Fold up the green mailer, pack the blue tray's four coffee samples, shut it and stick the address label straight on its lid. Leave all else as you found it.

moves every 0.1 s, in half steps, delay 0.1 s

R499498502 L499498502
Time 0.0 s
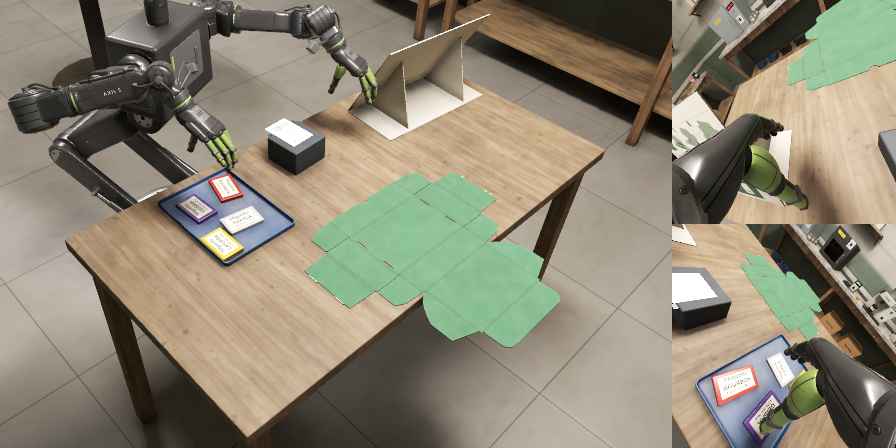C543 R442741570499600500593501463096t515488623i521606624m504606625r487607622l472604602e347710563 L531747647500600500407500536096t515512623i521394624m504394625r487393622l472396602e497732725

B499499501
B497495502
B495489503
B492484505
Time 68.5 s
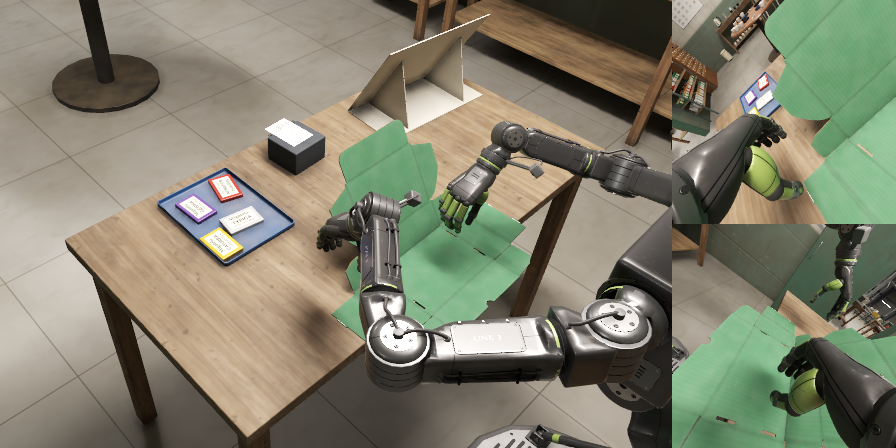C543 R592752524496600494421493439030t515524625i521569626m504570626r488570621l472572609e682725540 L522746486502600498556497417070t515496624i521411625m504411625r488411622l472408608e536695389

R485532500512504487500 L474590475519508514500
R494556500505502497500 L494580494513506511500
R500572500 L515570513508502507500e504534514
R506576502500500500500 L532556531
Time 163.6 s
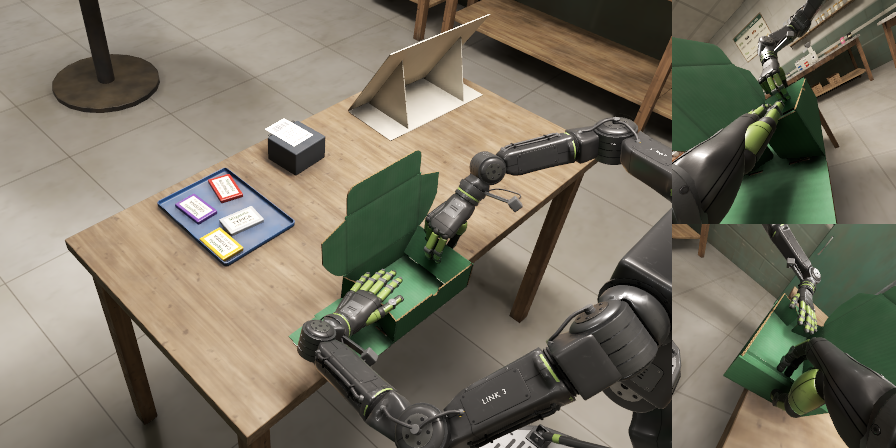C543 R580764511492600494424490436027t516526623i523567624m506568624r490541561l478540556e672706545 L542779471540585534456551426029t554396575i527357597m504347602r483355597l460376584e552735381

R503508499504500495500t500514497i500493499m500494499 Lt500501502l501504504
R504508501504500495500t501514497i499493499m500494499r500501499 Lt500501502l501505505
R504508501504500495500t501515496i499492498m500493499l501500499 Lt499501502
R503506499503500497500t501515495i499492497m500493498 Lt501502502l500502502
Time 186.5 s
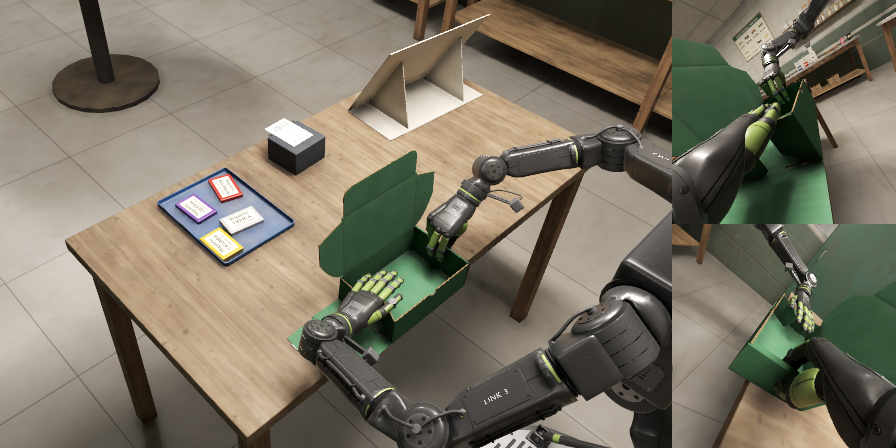C543 R581766513485598490426482435004t515539623i524558624m506558624r490544557l478542551e675711544 L542780471541585534456550426027t548394574i527357597m504347602r483355597l460378585e552736381

Rm500495497 Ll500499499
Lt502502502
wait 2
R500536494502502486500 Lt502502503
R498538493509502478500e466480496
R498538493508500482500e470486495
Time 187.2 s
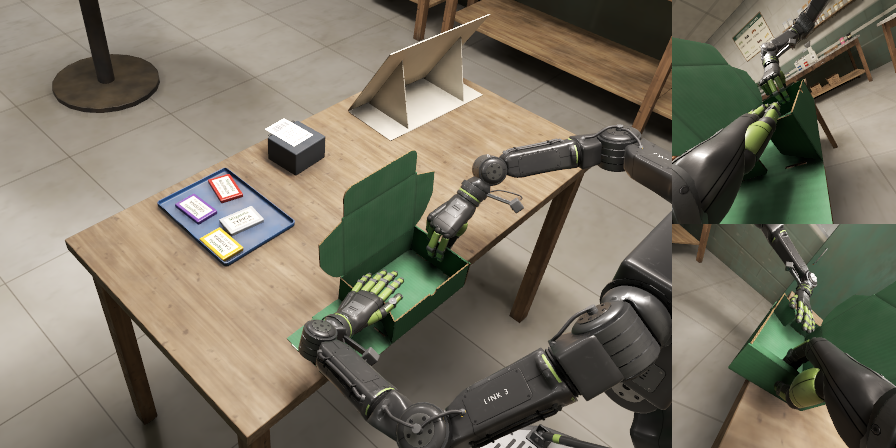C543 R581766513487599492426485435004t515539623i524558624m506559623r490544556l478542551e674710544 L543780471541585533456550426027t548394573i527357597m504347602r483355597l460377584e552736381

Re487508494 Lt502502503l500500501
hold
Ll500501502
Lt502503503
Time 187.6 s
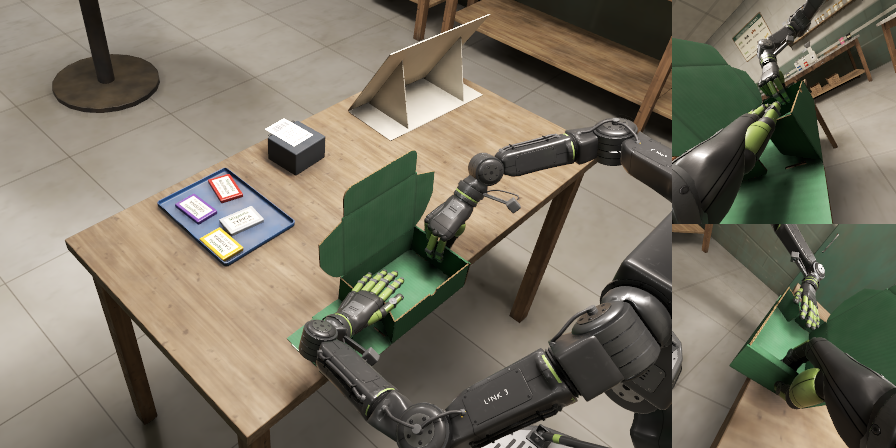C543 R581767513493600497425492434004t516539623i524558624m506559623r490544555l478542551e671706544 L543780471541585533456550426027t549394574i527357597m504347602r483355597l460376584e552736381

Ll501502502
Ll501502503
R500538494498500493500 Lt502502503
R498538493505500485500 Lt502502503l500501500
R498538493511500478500 Ll500500499
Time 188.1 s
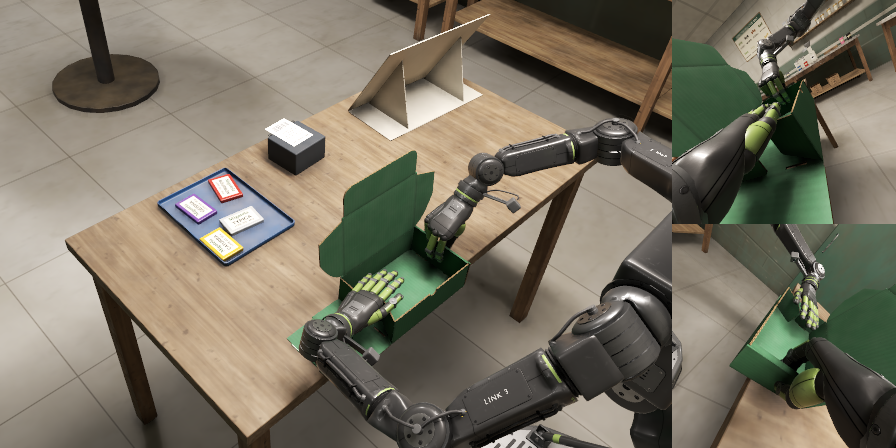C543 R581767513493600497425492434004t516539623i524558624m506559623r490544555l478542551e671706544 L543779471540585534456550426027t548394574i527357597m504347602r483355597l461377586e552736381

R498538493508500482500 Ll499499498
Ll499500500
Ll500501501
Ll500501501
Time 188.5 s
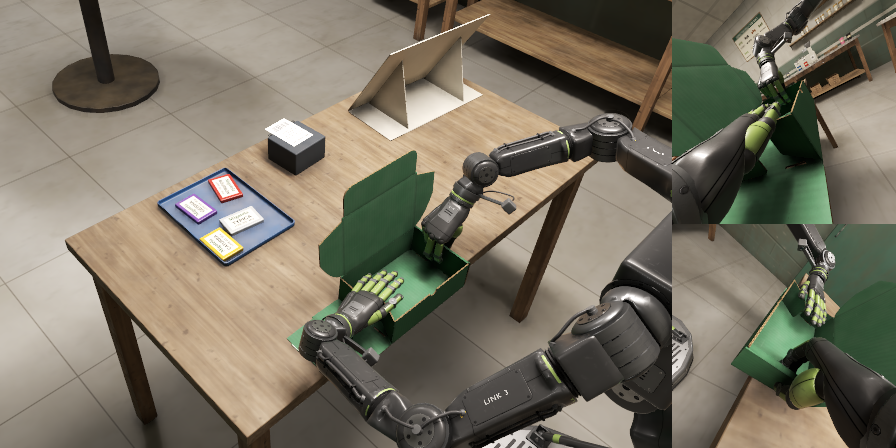C543 R580767513501600503425503434004t515538623i524557623m506557622r490543554l478542551e667703543 L543780471540585534456550426027t548394574i527357597m504347602r483355597l460377585e552736381

hold
Ll500500501
R501536496498500493500
R500538494504500487500 Ll500499500
R498540493510500480500 Ll500501501
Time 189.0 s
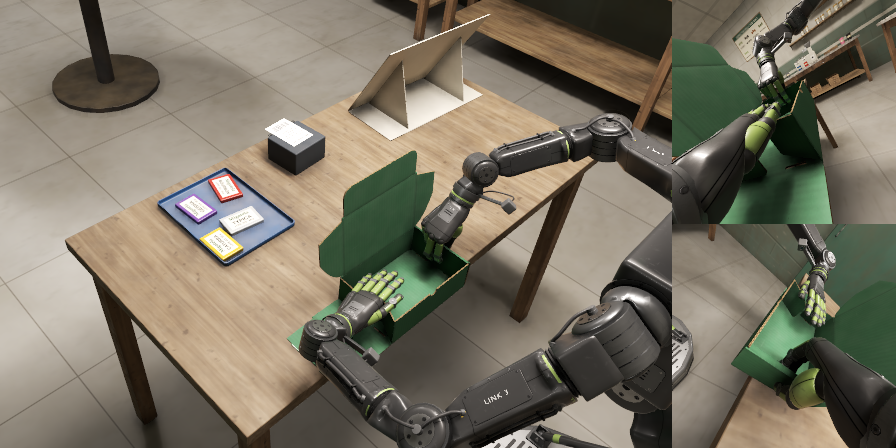C543 R580767513501600503425503434004t515538623i524557623m506557622r490543554l478542551e666703543 L543780471540585534456550426027t548394574i527357597m504347602r483355597l460377586e552736381

R500538494507500483500 Ll501502502
R501534496503500490500i499496499 Ll500500499
Lt502502503
hold
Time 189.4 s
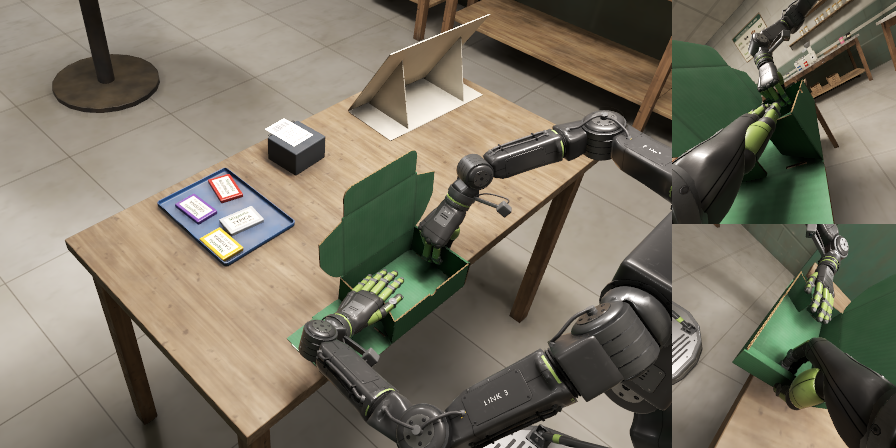C543 R580768513508599510425513435004t515537624i523556623m506556621r490543554l478542551e662700542 L542779471540585534455551426027t548394574i527357597m504347602r483355597l461379588e552736381

Ll499498496
Lt502503503l499498496
Rt503524490i499495498m499496499 Ll499498496
R504526499492500500500t503526489i499494498m499495499 Ll500498496
R504518499488500505500 Ll500499496
R506512500487500508500t503527488 Lt503502502
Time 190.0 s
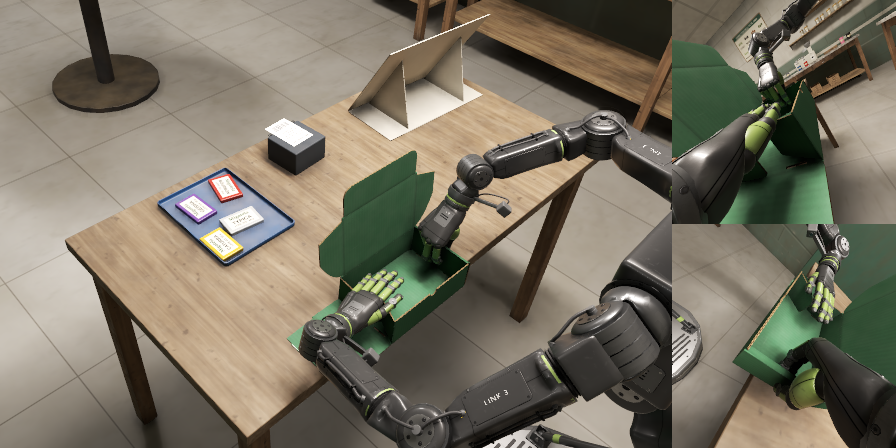C543 R580768513508599509425512435004t515537624i523556623m506556622r490543554l478542551e662701542 L542779471540585534455550426027t548394574i527357597m504347602r483355597l460378586e552736381

R506508502487502508500m500495498 Lt502502502
R506502502484502510500i499494497 Ll499499497
R506498502484502510500
R506498502489502507500t504528488 Ll499499500
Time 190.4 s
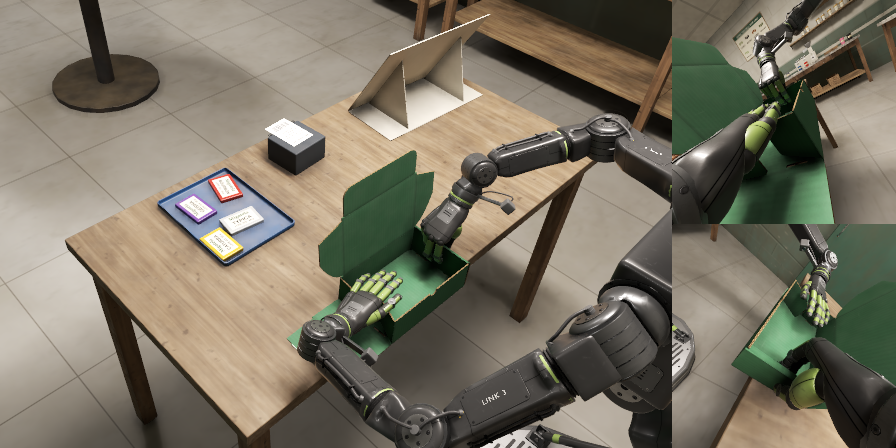C543 R580767513501600502425502434005t514536624i523555623m505556622r490544556l478542551e667704543 L542780471541585533456550426027t548394573i527357597m504347602r483355597l460377582e552736381

Ri499495498 Lt502503504
Lt501502504
Lt502503504l500501502
Rt501507497i500499500m500499500r500500501l501500500 Lt500502504
Rt499487500i500499500m500499500 Lt500502504
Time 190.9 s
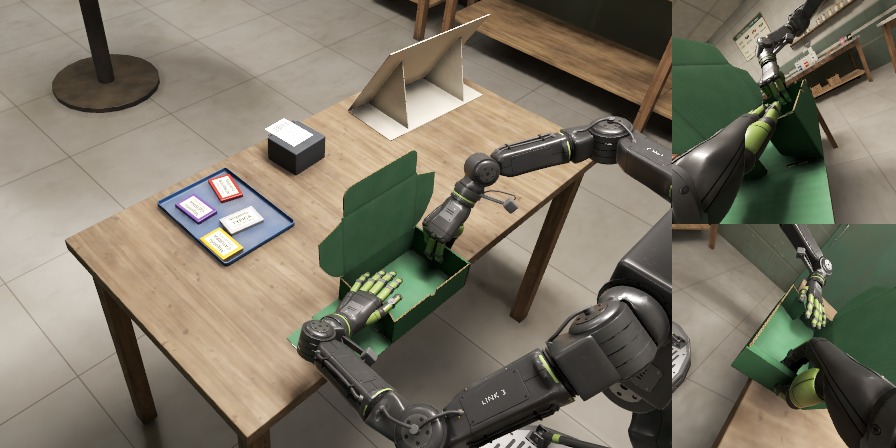C543 R581767513498600499426498433005t514537624i523556623m506556623r490545557l478542551e669705544 L542780471541585533456550426027t550394573i527357597m504347602r483355597l459376582e552736381

Rt500487500i500499500m500499500 Ll501501502
Rt500486500m500499499
Rt499489500r500500499 Lt500503504
R503502503t498496500
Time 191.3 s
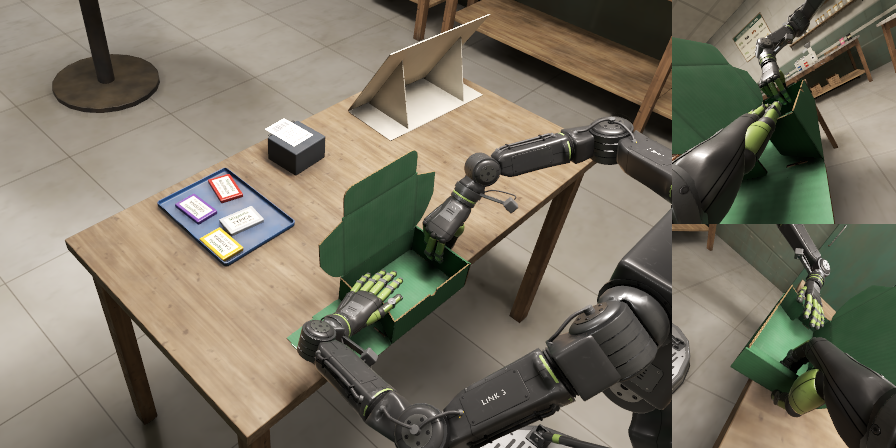C543 R581767512498600498425497434018t514524624i523557624m506557623r490545557l479542551e669705544 L542780471541585534456551426027t550394573i527357597m504347602r483355597l460376584e552736381

Rt499500500 Ll500501501
hold
Lt501502504l500501501
Ll500501501
hold
Ll500501501
Lt500503504l500500501
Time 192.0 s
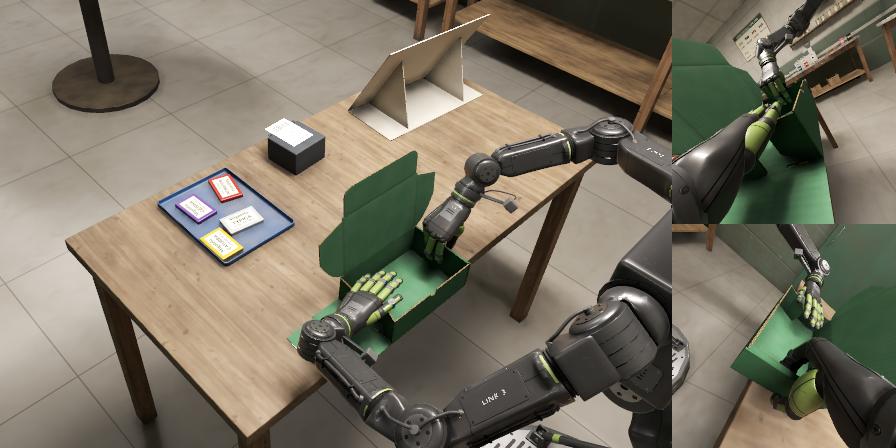C543 R580767512497600498425497434021t513521624i523557624m506557623r490545557l479542551e669705544 L542780471541585534456551426027t550394574i527357597m504347602r483355597l460378586e552736381

Lt499502504
R503506503 Lt498502504
R503510503 Ll499500500
R503514503
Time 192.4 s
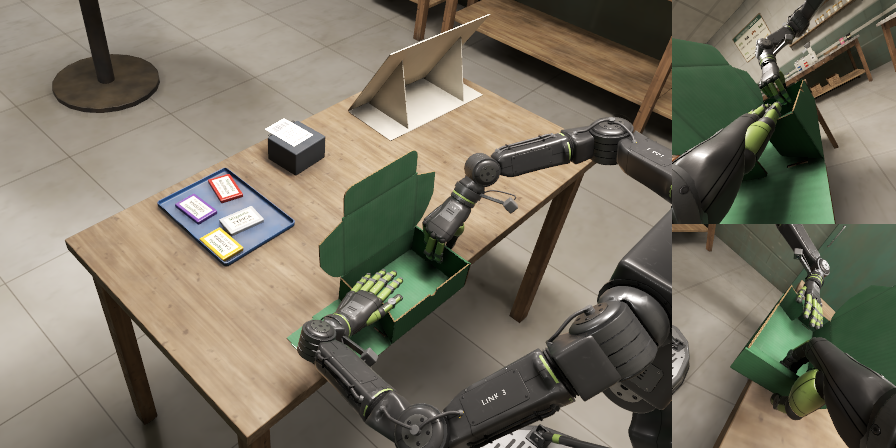C543 R580767512497600498425496434021t513521624i523557624m506557623r490545556l479542551e669705544 L542779471540585534455551426027t549394575i527357597m504347602r483355597l460377585e552736381

R505518504r500500501e500500500 Lt500501503
R505522504r500500501e498502499
R507526504e499512497 Lt501502503l501501501
R507530504 Lt501503504
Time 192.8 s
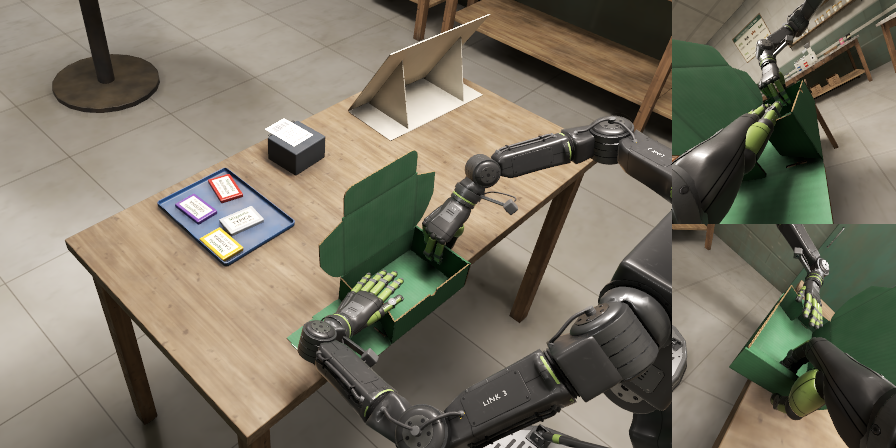C543 R580767512496600498425496434021t513521624i523556624m506556623r490544556l479542551e669705544 L542779471540585534455551426027t551394574i527357597m504347602r483355597l459376585e552736381

R507532504i500500499 Lt502504504l501500499
R509532505 Lt502503503
Rr500500501 Lt504504503l500501500
Lt503503503
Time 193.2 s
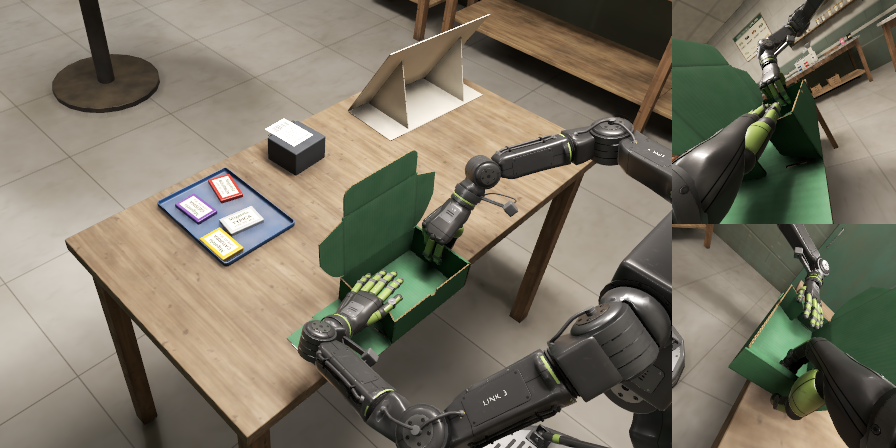C543 R580768512495600499425496434020t513521624i523556623m506556623r490544555l479542551e669705544 L542780471541585534456551426027t549394574i527357597m504347602r483355597l460377584e552736381

Ll500500499
Ll500499499
Lt502502504l500498498
Ll499498498
R511520506 Ll499499500
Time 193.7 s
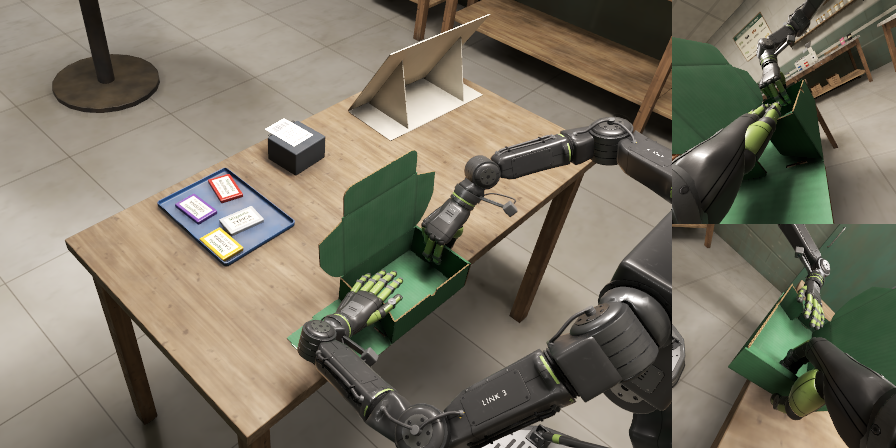C543 R579768512495600499425496434020t513521624i523556623m506556622r490544554l479542551e669705544 L542780471541585533456550426027t550394574i527357597m504347602r483355597l460377584e552736381

R511510506 Lt500503504
R509508505r500500501 Lt503505504l501503504
Lt501503504
Ri500499500 Lt505504504
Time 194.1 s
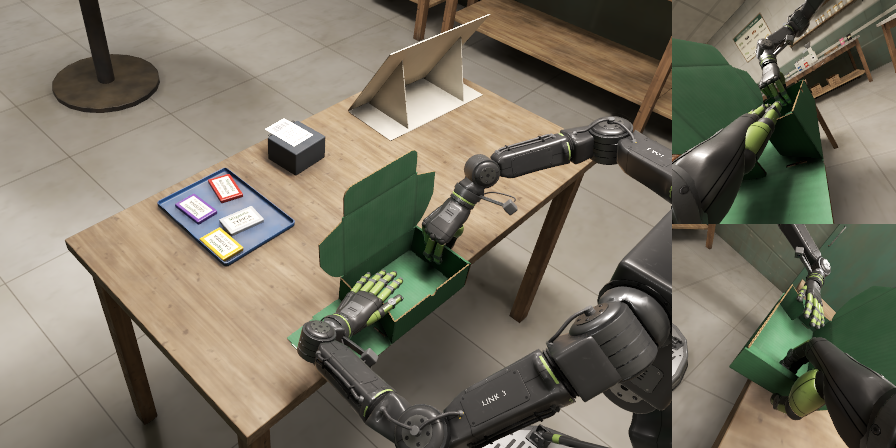C543 R580768512497600499425497434021t513521624i523557623m506557623r490544555l479542551e669705544 L542780471541585534456551426027t550394574i527357597m504347602r483355597l460376584e552736381

hold
Ri497490496m499489493
Ri497489494
Ri498490495m500490494 Ll499500500
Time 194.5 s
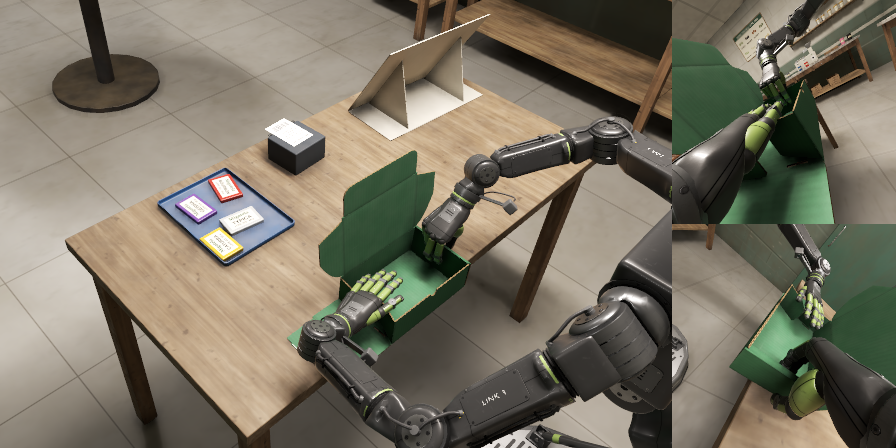C543 R580768512497600498425497434020t513521624i522555623m505556622r490544555l479542551e669705544 L542780471541585534456551426028t553395575i527357597m504347602r483355597l461378586e552736381

R508510507i499493497m501493496
Ri500495498m500495497
Lt503504503
Ll499500500
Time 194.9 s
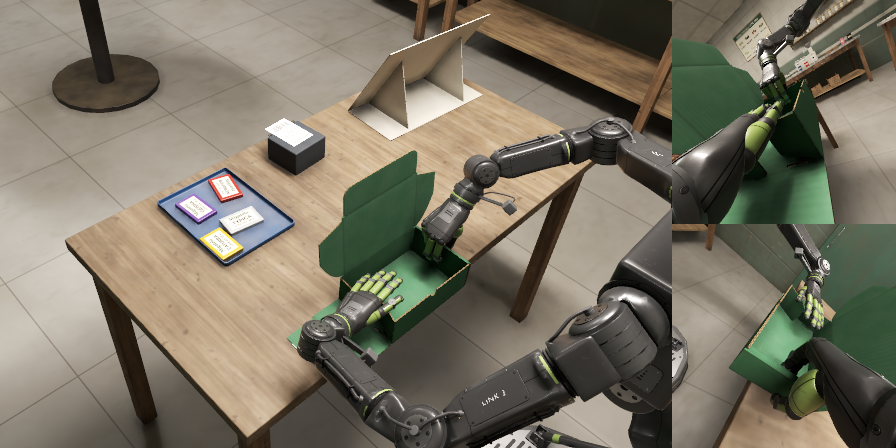C543 R580768512497600498425496434017t513521624i520552621m505553620r490544554l479542551e669705544 L542780471541585534456551426028t553395575i527357597m504347602r483355597l460378586e552736381

Lt502503503
Lt505504503
Lt505503503
Lt504503503
Lt503502503
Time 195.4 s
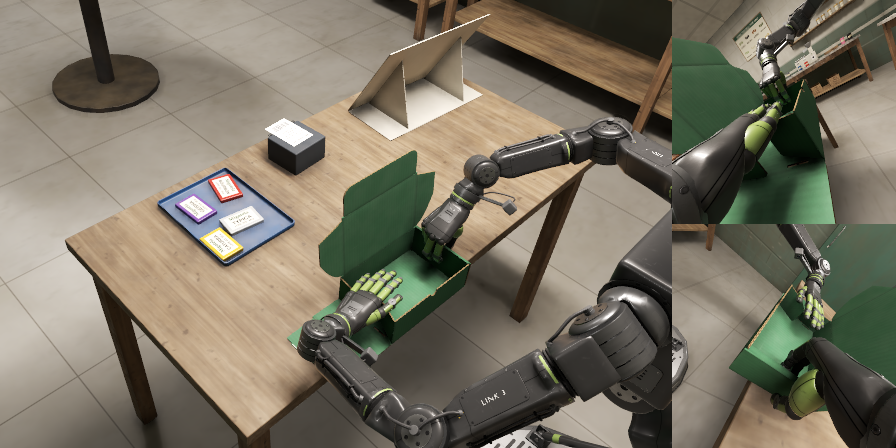C543 R580768512497600498425496434017t513521624i521552621m504553620r490544554l479542551e669705544 L542780471540585534456550426028t551395574i527357597m504347602r483355597l460377585e552736381

Lt501502503
Rr500499500
R510514507 Lt499502503l501500500
R510518507 Lt499501502
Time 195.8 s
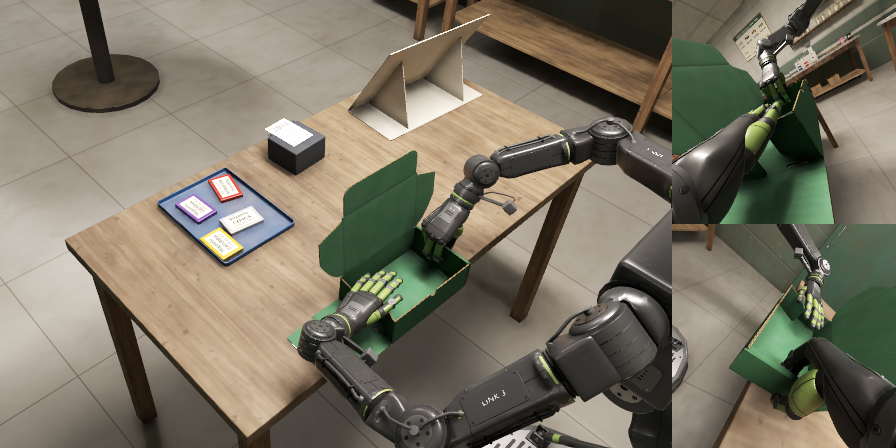C543 R580768512497600498425496434017t513521624i521552621m504553620r490544554l479542551e669705544 L542780471540585534456551426027t550394574i527357597m504347602r483355597l460377585e552736381

R510522507m501496498
R510526507
R512530508i499494497m501494496r500501501 Lt501502503l499500500
R512534508i499494497
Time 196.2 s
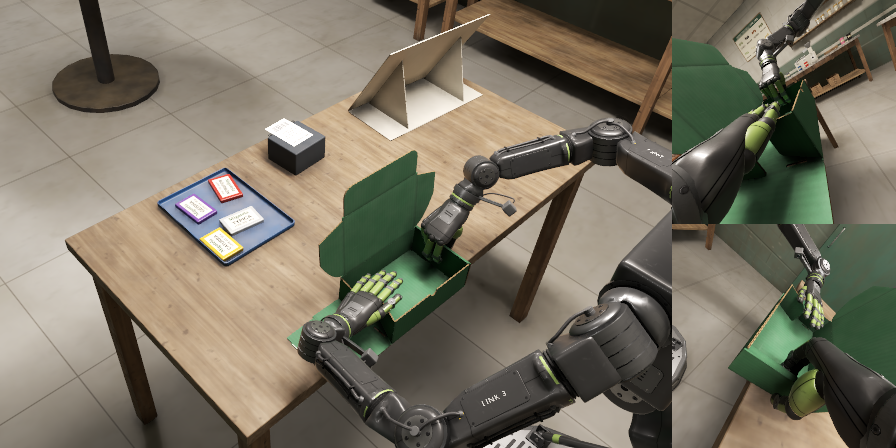C543 R579768512496600499425496434015t513521624i521551621m505551620r491543553l479542551e669706544 L542780471540585534456551426026t548393573i527357597m504347602r483355597l461377585e552736381

Rr500500501
Lt502502504
Ll500501501
Lt502503504
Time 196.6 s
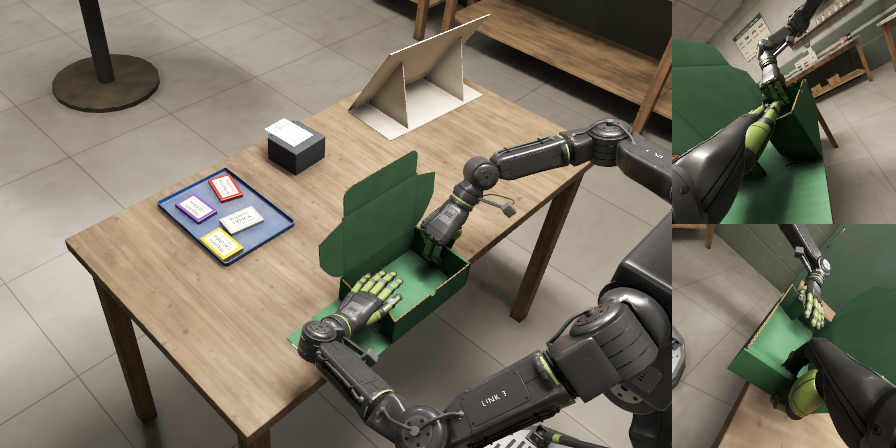C543 R579768512495600499425496434014t513521624i520549620m505550618r491543552l479542551e668706543 L542780471540585534456551426026t549393573i527357597m504347602r483355597l460377584e552736381

Lt502504505
Lt503505505
hold
R515534511495502496500 Lt503504504
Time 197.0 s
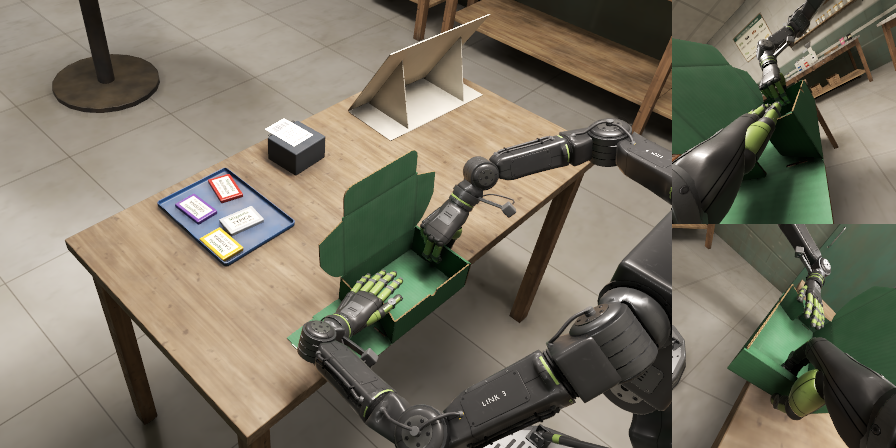C543 R579768512496600499425496434013t513521624i520549620m505550618r491543552l479542551e668706543 L542779471541585534456551426027t549394575i527357597m504347602r483355597l460377585e552736381

R515536511494502498500 Lt503503504
R517538512494502498500r500500501
R517540512492502498500 Lt502502503
Lt502503503
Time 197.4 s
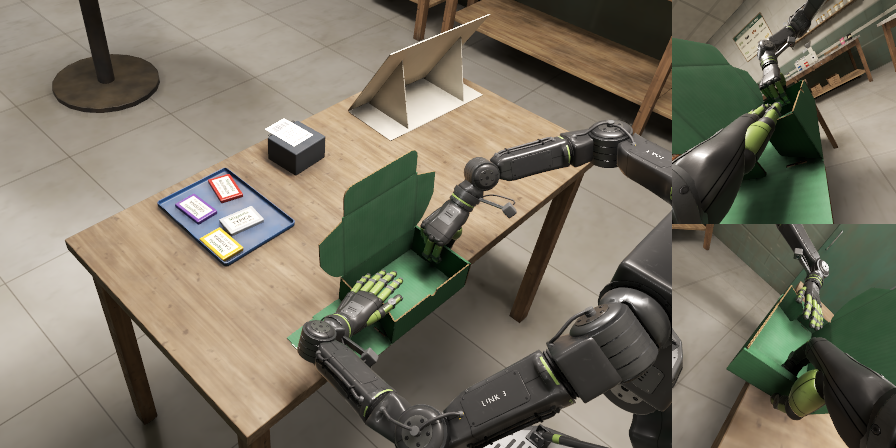C543 R579768511493600498425494434012t513521624i520548619m505549618r491543551l479542551e669707543 L542779471541585534456551426028t550395575i527357597m504347602r483355597l460377585e552736381

R501502504500500500500 L499500504500500500500t503503503
hold
R499502504m500497499 Lt503502502
Rm500498499 Lt500501501
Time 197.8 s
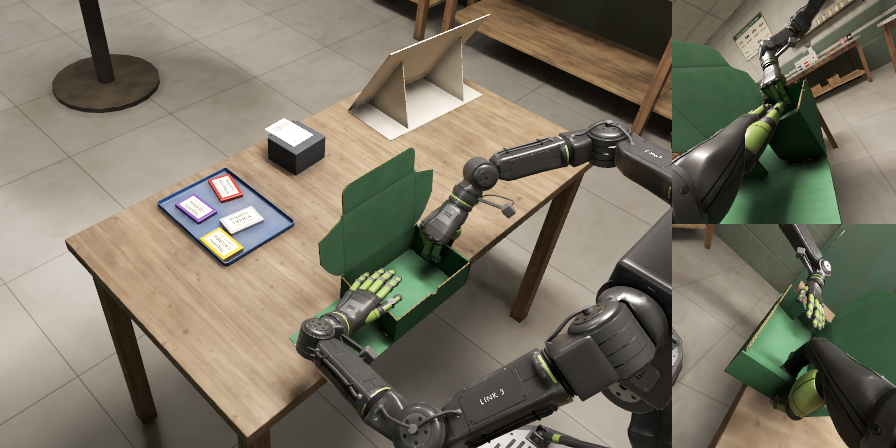C543 R578769512494600499426495433012t513521624i520547618m505547617r491543552l479542551e669707543 L541779472541585533456550426030t552397577i527357597m504347602r483355597l460377585e552736381

Rt500501500 Lt499500501
Lt499500500
R504496501t500501500i500499500m500499500 L506514495499500502500t499500500
R506494502501500498500t500499500i500501500m500501500 L509524492t500500499
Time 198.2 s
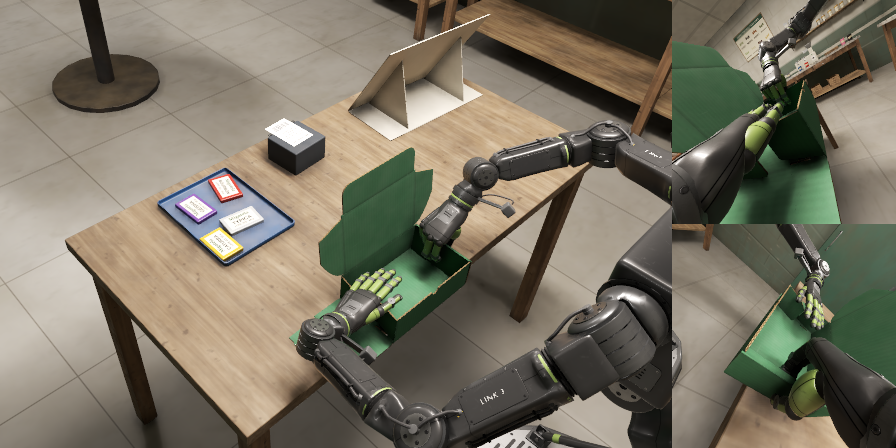C543 R578769512493600498425494434011t513520624i520546618m505546616r491543552l479542551e669707543 L542779472541585534456551426029t551396576i527357597m504347602r483355597l460377585e552736381

R506492502501500496500t500497500i500503501m500503501 L509528490497502503500t500499499
R506490502501500496500i500503500m500503500
R503490503t501500500
R503492503501500496500i500504501m500504501r500500501l500500501
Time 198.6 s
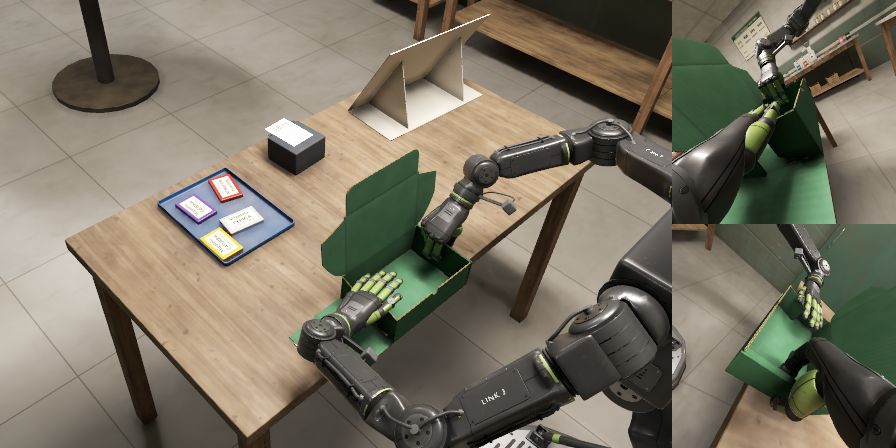C543 R579767512496600498425496434018t513518624i520551620m505551618r491543552l479542551e669706544 L542780471540585533455550426026t549393572i527357597m504347602r483355597l460377585e552736381

R503492503t500502500m500504501 Lt502503503
R503490503501500496500i500503501 Lt503503503
R503490503501500496500m500501500 Lt503503504l501500501
R503492503501500496500i500499499m500500499 Lt503503504
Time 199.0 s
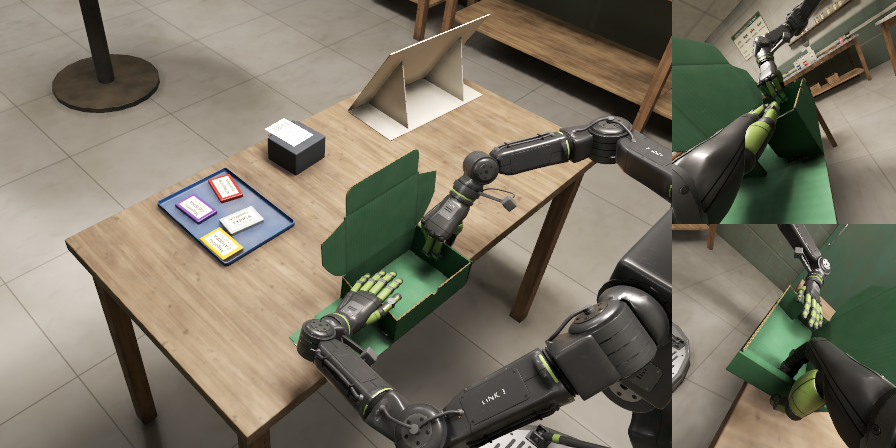C543 R580766513498600499425498434021t513520624i520556621m505556620r491543553l478542552e669705544 L542780471540586533455550426026t548393572i527357597m504347602r483355597l460377585e552736381

R504494501 L508524494t502503504
Ri500497499m500498499 Ll500502503
Ri500497499m500498499 Lt502503504l500503504
Ri500496498m500497499
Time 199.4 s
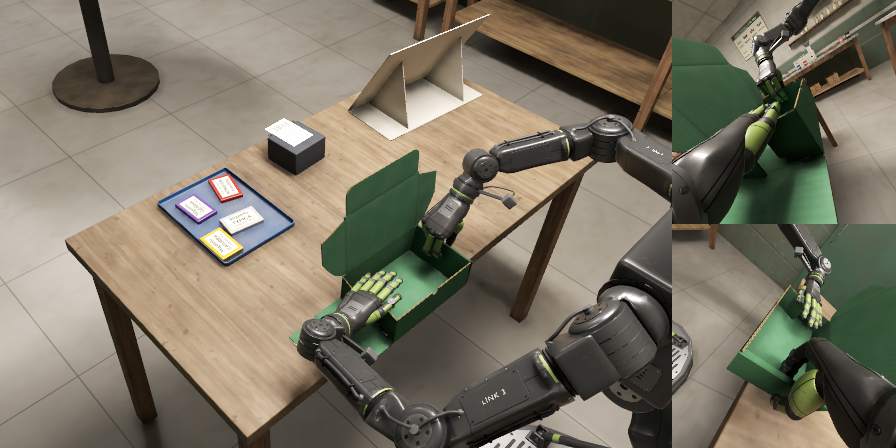C543 R580765513500600499425499434022t513520624i520556621m505557619r491543553l478542552e668704544 L542780471540586533455550426027t548394574i527357597m504347602r483355597l461377585e552736381

Ri500496498 Ll500503503
Ri500495498m500497499 Ll499500499
Rm500497498
Ri500495498m500497498 Ll499498497
